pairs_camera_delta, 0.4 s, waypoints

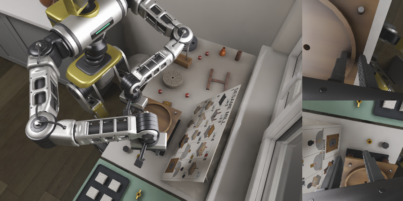R -3 181 834, 4 53 85, -100 -4 7, 38. L -68 50 1066, 4 54 84, -88 -38 28, 21. Base. Camera 1033, -3 -53 -85

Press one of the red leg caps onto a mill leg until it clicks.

R: position x=+0 y=+0 z=+0 | L: position x=-1 y=-18 z=-29 rotation rx=-0.1 ry=-0.9 rz=-1.7 | base forward=+0 left=+0 turn_left=+0.0
